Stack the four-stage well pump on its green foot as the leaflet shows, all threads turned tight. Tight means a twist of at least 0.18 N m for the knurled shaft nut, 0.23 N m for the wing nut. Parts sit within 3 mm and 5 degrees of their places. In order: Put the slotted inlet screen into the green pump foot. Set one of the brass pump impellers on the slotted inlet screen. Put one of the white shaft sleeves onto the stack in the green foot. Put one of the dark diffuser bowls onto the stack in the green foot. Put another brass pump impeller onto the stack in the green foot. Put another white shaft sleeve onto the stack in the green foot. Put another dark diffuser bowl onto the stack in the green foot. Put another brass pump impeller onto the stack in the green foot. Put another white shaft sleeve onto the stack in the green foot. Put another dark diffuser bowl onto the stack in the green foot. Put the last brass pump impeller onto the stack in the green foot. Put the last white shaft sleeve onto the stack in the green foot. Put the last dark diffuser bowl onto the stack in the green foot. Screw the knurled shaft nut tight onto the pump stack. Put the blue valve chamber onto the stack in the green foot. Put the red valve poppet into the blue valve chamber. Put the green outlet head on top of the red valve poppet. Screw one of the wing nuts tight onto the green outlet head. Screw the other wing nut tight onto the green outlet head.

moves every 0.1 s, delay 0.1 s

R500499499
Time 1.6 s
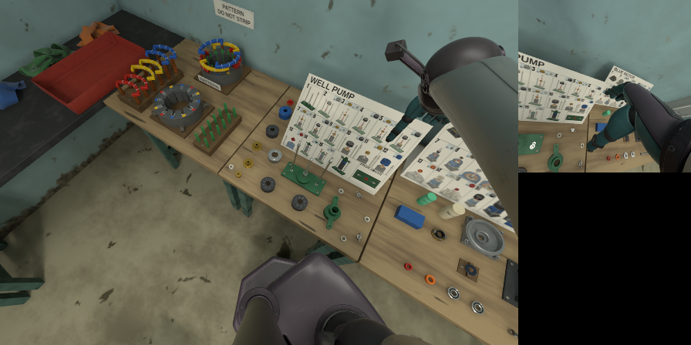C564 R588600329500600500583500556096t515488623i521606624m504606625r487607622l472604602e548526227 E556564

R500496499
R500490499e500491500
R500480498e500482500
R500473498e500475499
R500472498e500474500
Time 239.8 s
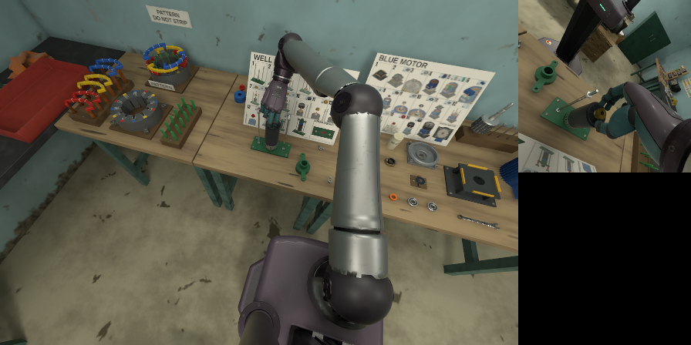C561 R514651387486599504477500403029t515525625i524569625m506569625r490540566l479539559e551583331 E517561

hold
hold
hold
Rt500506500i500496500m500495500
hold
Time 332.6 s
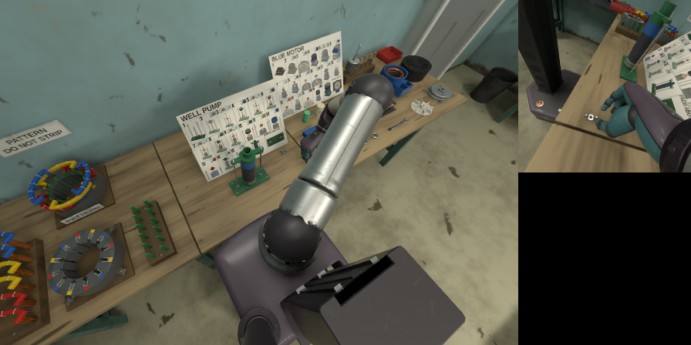C560 R558696376513595472410500457009t515530624i515563625m506543574r490540566l479539559e563585346 E469560

R501509496
R502517494501499500500
R502521493
R501518495
R500511497
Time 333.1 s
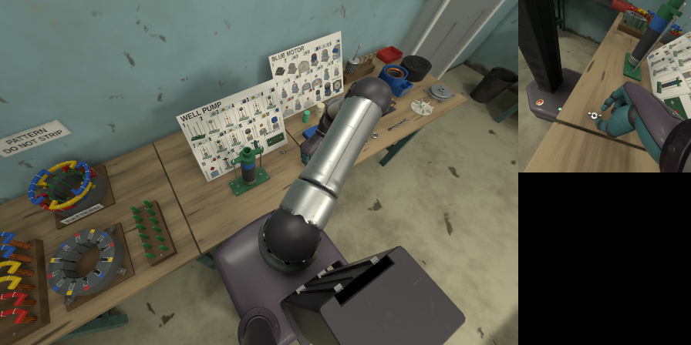C560 R558701374513595473410500456009t515530624i515563625m506543574r490540566l479539559e563587347 E469560

hold
hold
hold
Rt500505500i501495500
hold
Ri500495500
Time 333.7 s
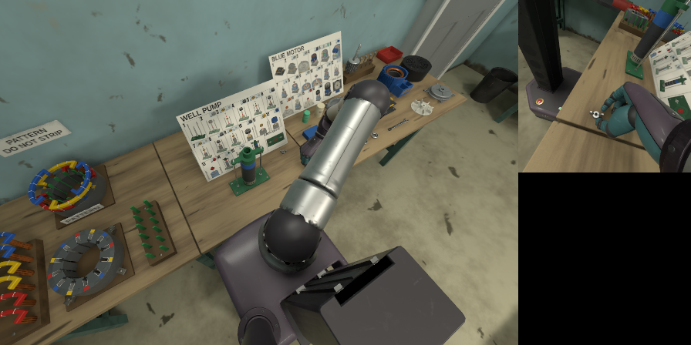C560 R558704374513595473410500456005t515532624i516561626m506543574r490540566l479539559e564589347 E469560

Rt499504500i500495500
Ri500495500
Rt500503500i501494500
Rt500504500i501495499
Rt500504500
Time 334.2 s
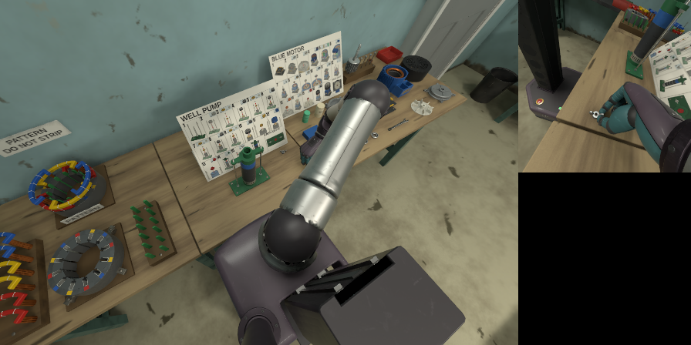C560 R558704374513595473410500456000t515537624i516554626m506543574r490540566l479539559e564589347 E469560

Rt500501500
Rt501504498i501493498m500500499r500500499l500500499
Rt501508497i501490497m500500497r500500497l501500497
hold
R500496499500499500500m500500497r500500497
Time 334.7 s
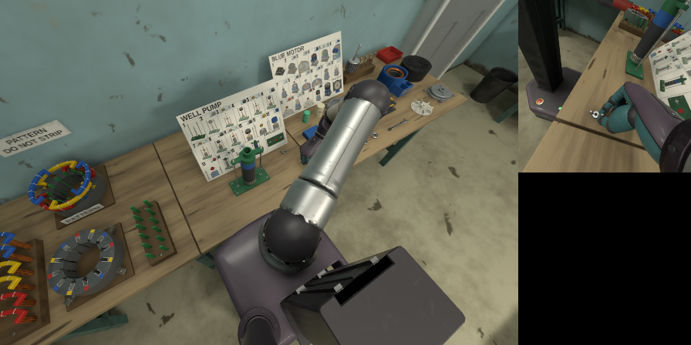C560 R558704374513595473410500456000t515538624i517551625m506544572r490540564l479539558e564589347 E469560

R499482499500495500500m500500497r500500497l501500498
R498465499500489500500m500500497l500500498
R496448497500483500500m500500497r500500497l500500498
R492439496500479500500m500500497r500500497l500500498
R487437494500477500500
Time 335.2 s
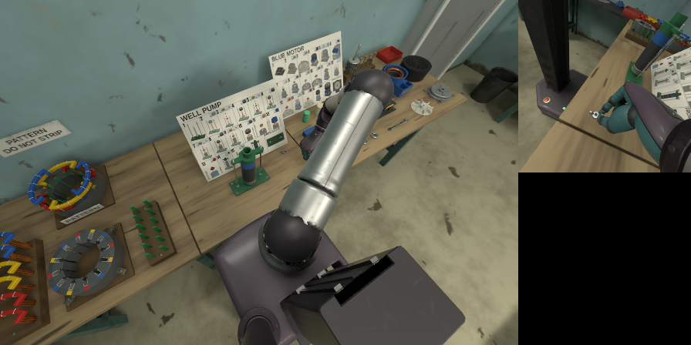C560 R558691374517595475417500444000t515537624i517551625m506544568r490540560l479539554e561582346 E469560

R481439492500477500500t501509497m500500497r500501497l500501498
R475443489499477500500
R469447487499477499500
R461452485499477499500m500501498r499501499l500501499
R455456483500477500500
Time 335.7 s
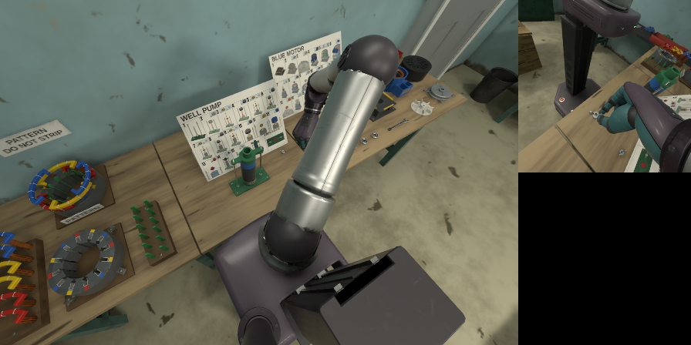C560 R550668371524595482440500420000t515538624i517551625m506544564r490541557l479540552e550561339 E469560

R448462481500477500500
R445468479500478500500r500502499l500501499
R441474478499479500500
R439477477499480500500
R438480477499481500500
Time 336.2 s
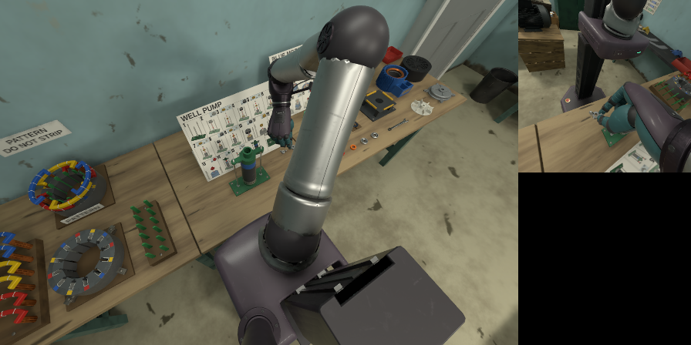C560 R525651363530595493474501404000t515538624i517551625m506545563r490543556l478542551e536547331 E469560

R438481477500481500500
R438482477500481500500
R438484477500481500500
R438487477500481500500
R439492478500481500500
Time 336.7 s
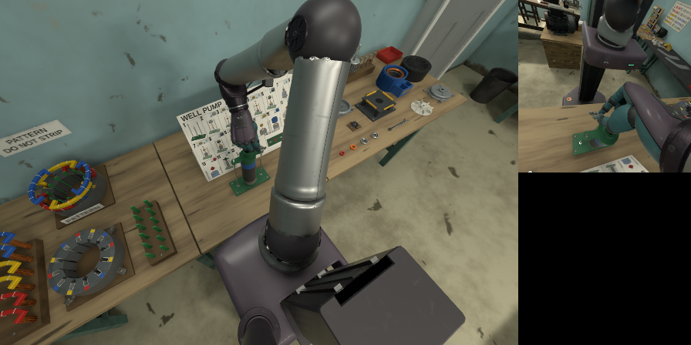C560 R497643353531595502503501400000t515538624i517551625m506545563r490543556l478542551e523542327 E469560

R444501480500483501500
R452509483500486501500
R468516488500490500500
R482518493500494500500
R494513497
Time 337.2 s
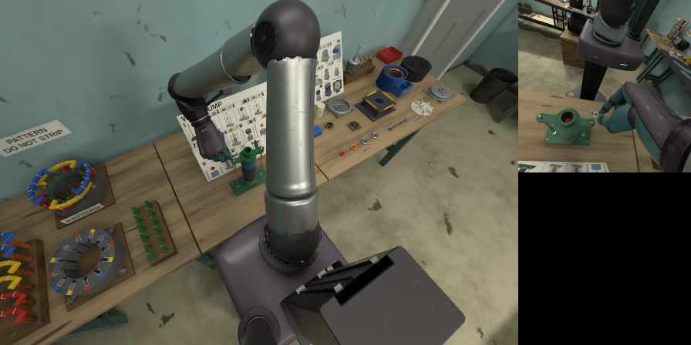C560 R476645346530595509526501403000t515538624i517551625m506545563r490543556l478542551e511545331 E469560

hold
R501501499
hold
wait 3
R502500500
R503500500
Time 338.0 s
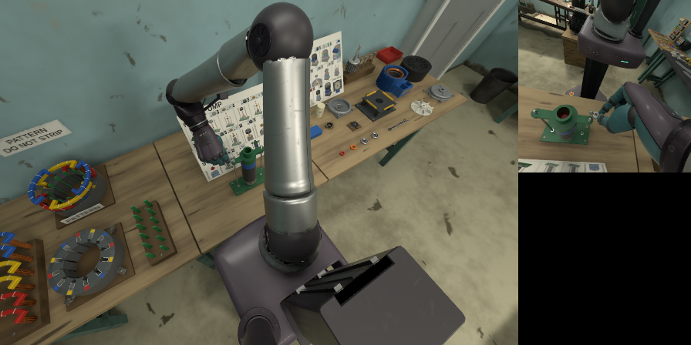C560 R474648346530595509527501404000t515538624i517551625m506545563r490543556l478542551e509547333 E469560

hold
hold
hold
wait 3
R502500504
R503501508499500500500
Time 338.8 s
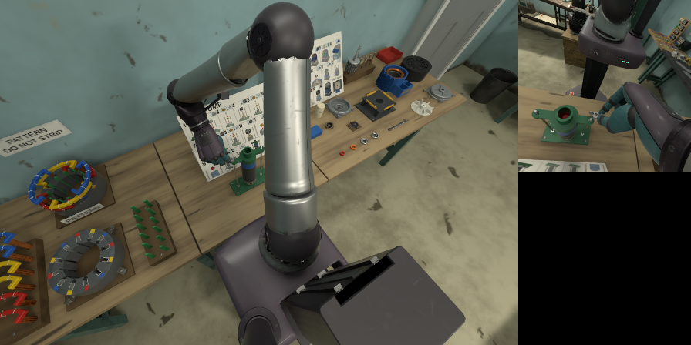C560 R475648346530595509527501404000t515538624i517551625m506545563r490543556l478542551e510547333 E469560

R504504507
R503507504
R502509501
R501509500
R500507499
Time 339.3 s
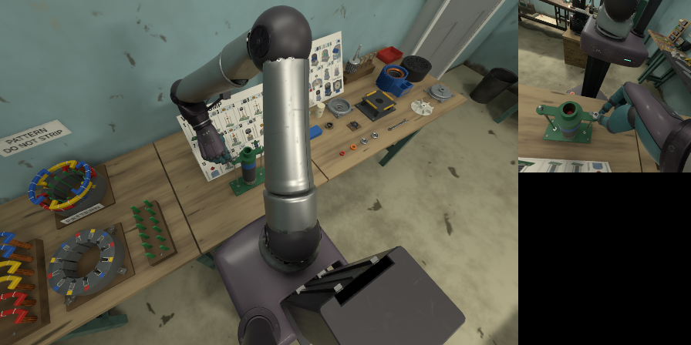C560 R476651348530595508527500404000t515538624i517551625m506545563r490543556l478542551e510549335 E469560

hold
hold
hold
R500500504500500502500t501504499i501496499
R499499508499500504500t500499500i500499500
R498499511499500506500t500497500i500501500
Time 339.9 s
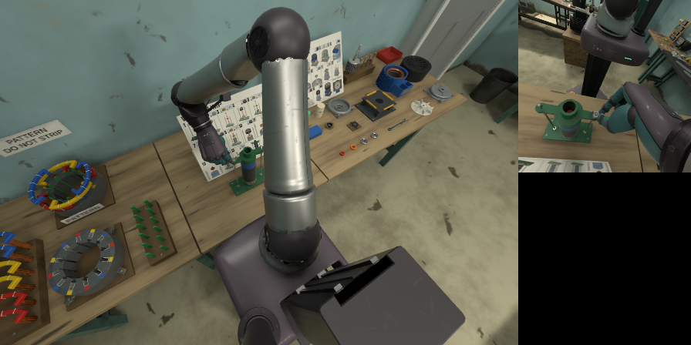C560 R475652349529595508527500404000t515539624i516553626m506545563r490543556l478542551e509550336 E469560

R498499511498500507500t500494500i500502499
R498500510498500509500t500489500i499511498m500499503r500499502l500499501
R498499511498500510500t500488500i498520498m500499506r500496504l501497503
R499499511498500512500t500492500i499521496m500499504r500499505l500499504
R500499510497500511500i499513498m500500506r500499503l500499503
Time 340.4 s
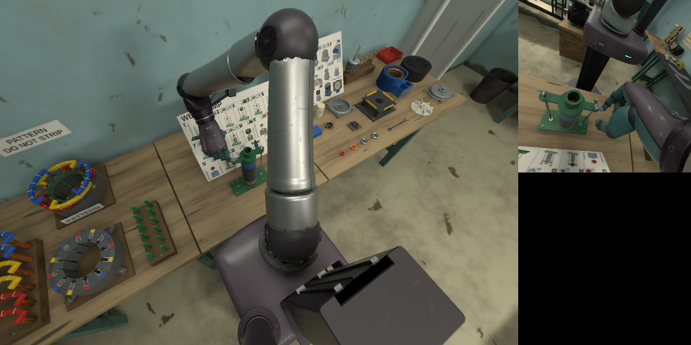C560 R474652354517598505527500404014t515527624i515568625m506544567r490541559l478540553e513551337 E469560

R502500510498500508500i500499500m500500506r500501505l501499506
R504500511i500493502
R507500510m500500503
R511500509i501493501r500500502
R515500506500500500500i502492500
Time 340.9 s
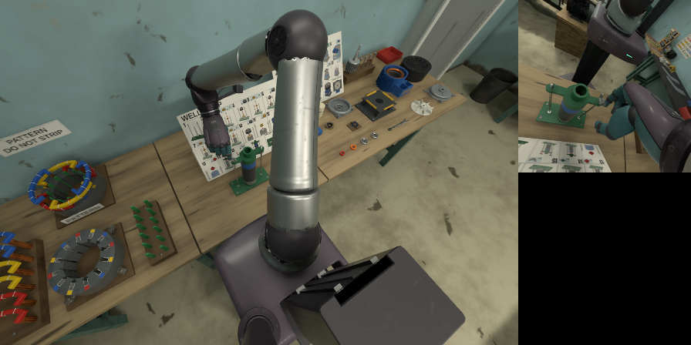C560 R474652358508600502527500404019t515525624i514575626m506543573r490541564l479539559e517552339 E469560

R519500502i502492499r500499501
R521500497r500499501
R516500492
R511500489
R506500487i500504501
